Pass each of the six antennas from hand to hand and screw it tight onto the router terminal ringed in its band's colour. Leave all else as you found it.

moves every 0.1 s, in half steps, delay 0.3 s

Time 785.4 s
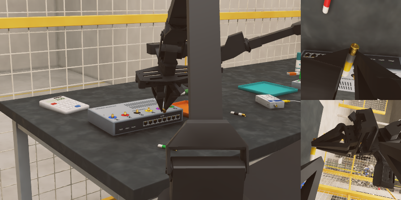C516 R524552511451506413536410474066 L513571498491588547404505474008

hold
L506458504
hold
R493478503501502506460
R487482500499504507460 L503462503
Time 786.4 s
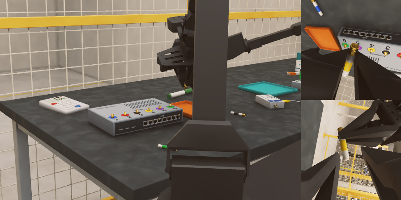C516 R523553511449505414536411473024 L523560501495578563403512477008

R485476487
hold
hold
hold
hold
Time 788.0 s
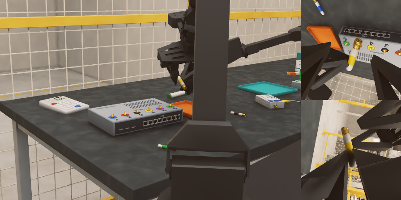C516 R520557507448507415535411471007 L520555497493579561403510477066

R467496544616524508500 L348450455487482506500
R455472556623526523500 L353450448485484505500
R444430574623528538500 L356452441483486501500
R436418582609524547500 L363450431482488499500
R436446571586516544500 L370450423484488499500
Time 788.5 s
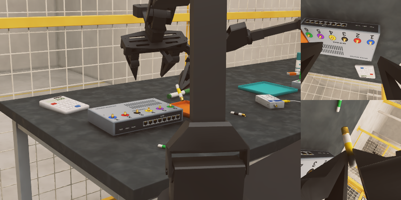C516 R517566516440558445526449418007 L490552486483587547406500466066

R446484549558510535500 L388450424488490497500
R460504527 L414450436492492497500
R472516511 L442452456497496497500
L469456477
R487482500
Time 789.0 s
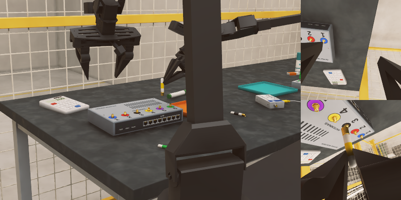C516 R507567527424562481523498403007 L467550471483594531408497460066

hold
hold
R486474498
R479478498499500507500
R466482498498500510500
R459484497497502512500
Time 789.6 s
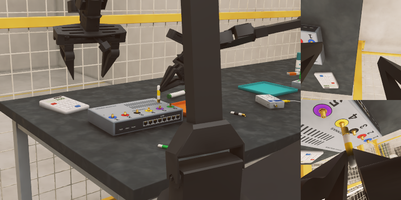C516 R507569527424562481523499403007 L465549469485594529409497460066

R460484499497502512500
R464480499497502512500
hold
hold
R488470499
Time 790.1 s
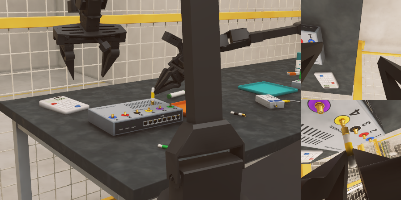C516 R501572527422559481522498402007 L465549469485594529409497460066

hold
hold
R493474499
R493476499500500504500
R495486498
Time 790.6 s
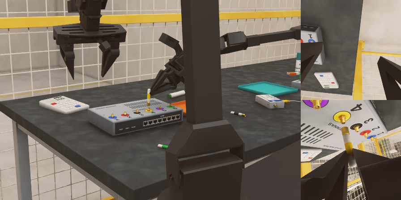C516 R500572527421558481522498402007 L465549469485594529409497460066

R497496499499500503500
R499498498
R502500499500500500500
R502498499
R500492496500502500500
R498476496501520502500
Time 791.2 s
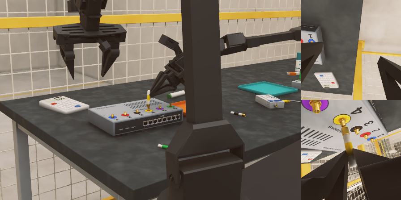C516 R500574528421559481522498402007 L465549469485594529409497460066

R498458496500540504500
R498462496502554504500
R498476496505558502500
R498482496510548502500
R498482496510528502500
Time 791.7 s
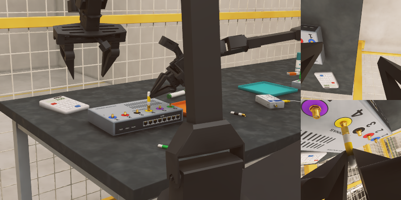C516 R500574528420560492507495400007 L465549469485594529409497460066

R492464497510510507500
R487426495507500515500
R481404493502498519500
R481400493503498521500
hold
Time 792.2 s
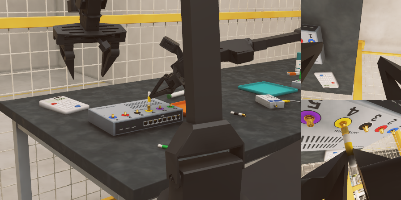C516 R500575528422560514480497402007 L465549469484594529409497460066

hold
hold
R486424493500498513500 L516480521506506504500
R490444493500498509517 L537498542505514502500
R491448495 L572520566504524500500
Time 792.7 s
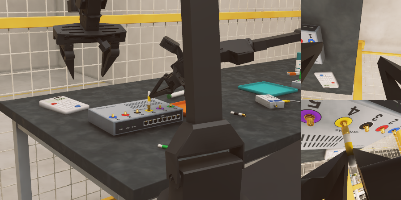C516 R500574528421560515480498402007 L465549469484594529409497460066

R491444495 L602542583503532501500
R504430494 L621548586503536501500
R521412497498500510540 L630548581503538501500
R553410511492504497540 L633548573503538501500
R581418529484506483512 L633548569503538501500
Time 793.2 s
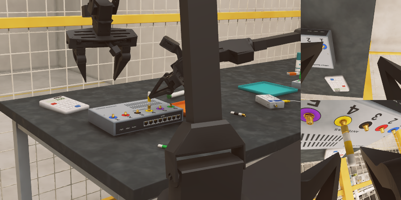C516 R500574528422560514480498402024 L476555477488595530404498471066

R610454544469506466500 L634548562503536501500
R626486550452502454500 L636548557503536501500
R636492528431492450500 L638550547503536501500
R635476493412482457500 L644550540504536498500
R614438456396470479500 L648550529504536498500
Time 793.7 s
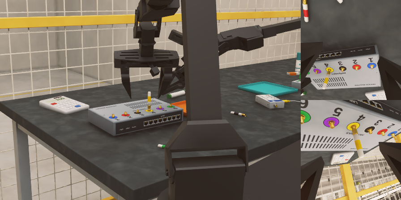C516 R515572530433573509478492403066 L503568490496595530400497497066

R587398436385466504500 L646548521504534498500
R553354447384472535500 L629540513504530500500
R527324472391482554500 L601530509504524500500
R507324501412494562500 L561512509
R499344518435502556500 L529498511
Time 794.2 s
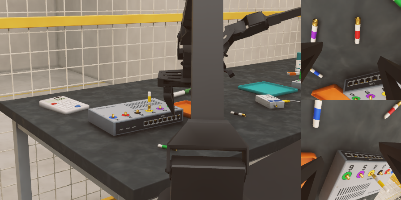C516 R541570527457570443492434425066 L534583494504596528403498524066

R499386516461504540500
hold
hold
hold
R501456497 L505496515504500500460
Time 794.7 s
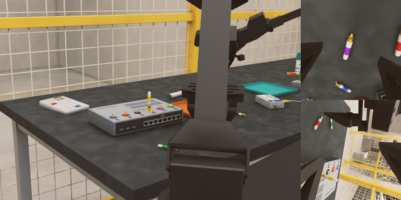C516 R541551529444525421516410460066 L541586494506596527405497530066

L507510519504498500500
L509524524
L512530525505498498500
L513528523
L511520519
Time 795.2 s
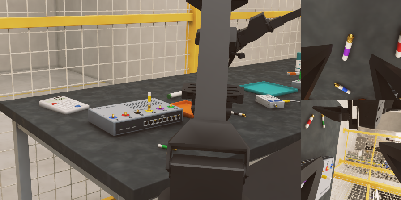C516 R541550528444524421516409461066 L541589494505596527404497529026

L508514514504498498500
L506508508504500498474
L505500506
hold
L512498501502502499500
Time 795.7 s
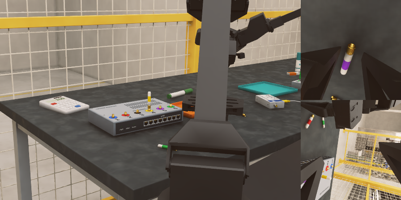C516 R541550528444524421516409461066 L541596496505596527404497528009

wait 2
L508460507504500500500
L506422513510500498500
L509386516513498494500
L511352528521494488500
L505338548534484478500
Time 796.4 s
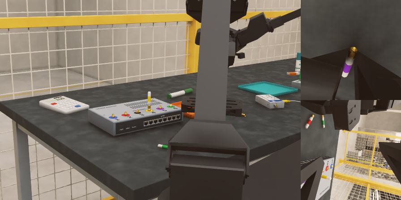C516 R541550528444524421516409461066 L542595495505596527404498527008

L492336565547472468500
L477332579557464461500
R498460496 L466334579560462459500
R484474483501502506500 L465354562552466465500
R467488471498502505500 L473378546540474473500
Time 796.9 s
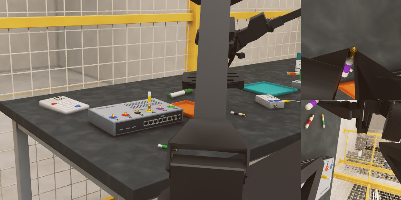C516 R541550528444524421516409461066 L542574503514588545402507517008

R466492469 L484408527527484483500
R474494477
R485486491500502504500
hold
hold
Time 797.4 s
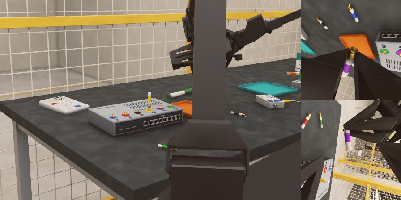C516 R538552524444523421516409462066 L537558512518574565402521503008

R488486492497504503460
R482492480494506505460
R474494468492506506476
R470492459493506508500
R474490463
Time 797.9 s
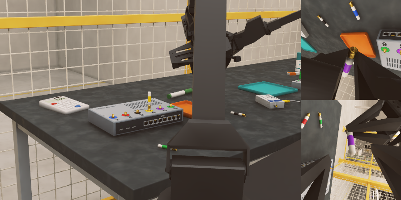C516 R537552524442522422515408463026 L537558512518574565402522503008

R479486474
hold
R488480499500502504476
hold
hold
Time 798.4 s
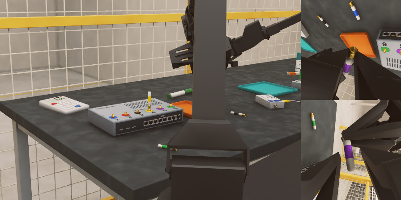C516 R533553517440519422515407465024 L537558512518574565402522503008

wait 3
L501458502510500498532
hold
hold
L499456503
L496448495
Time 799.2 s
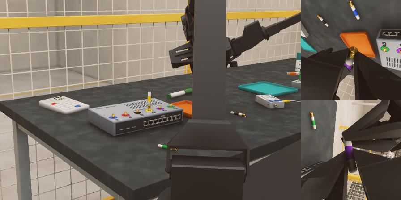C516 R533553517440519423515407465007 L537558512519573565402522503039

L491434480506500499500
R502472508502500505500 L465426468501498502526
R515460519506496508500 L423430461492498502500
R513480523528492505500 L380454458481496502500
R495522518565484497500 L345486459471496498500
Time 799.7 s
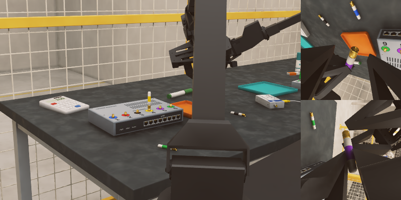C516 R533553517440519423515407465007 L536555509519574565403522503058

R464544517598482497500 L333496458467498495500
R432544525619484505500 L338498449466502489500
R409532542627492514500 L359500442468504488500
R392494563629500527500 L386492444476504487500
R389474571612504534500 L424484460486504489500
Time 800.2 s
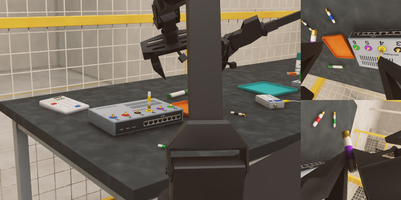C516 R532561521447548430514424437007 L512555501519585549402522499066

R400486561587506535500 L462482480
R427510542555504528500
R454530523529502515500 L500482504
R475524512
R485506505
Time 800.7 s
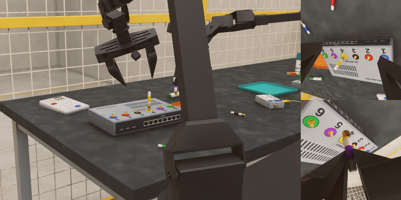C516 R513567531438576482520493402007 L492556491526590535404529497066

hold
hold
hold
R483472497500500509500
R474470496499500512500
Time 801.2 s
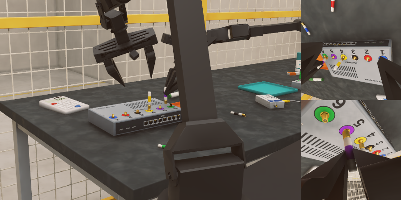C516 R510574533437576486519498402007 L493556491526590535404529497066

R470466496498500514500
R469466494497500517500
hold
R481470498
hold
hold
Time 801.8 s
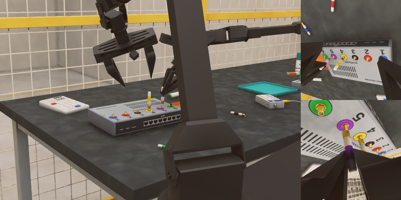C516 R507573533433573485519498402007 L493556491526590535404529497066

R491472500501500506500
R493476499502500504500
R493486499
R494494496
R496496495499500503500
R498496496
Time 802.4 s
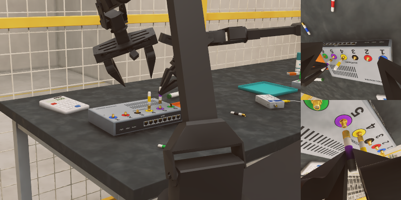C516 R507574533433573485519498402007 L493556491526590535404529497066

R501498497500498500500
R501492497500502500500
R497468499500522504500
R496452502501546506500
R499466503502562504500
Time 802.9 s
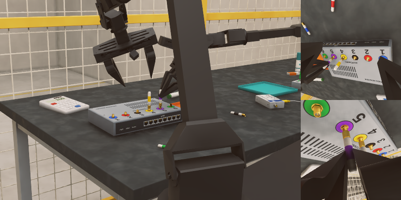C516 R507576533434573485519498402007 L493556491526590535404529497066

R499482503503566501500
R498484501504546500500
R497478499503524503500
R491446500505508511500
R486414502504500518500
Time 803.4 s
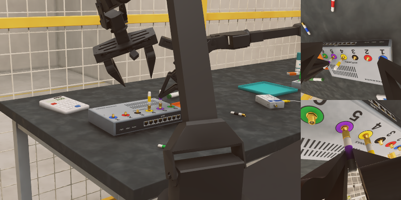C516 R507576533434575510481496402007 L493556491526590535404529497066

R486406502502498519500
R486404502
hold
hold
R490426502500500515500
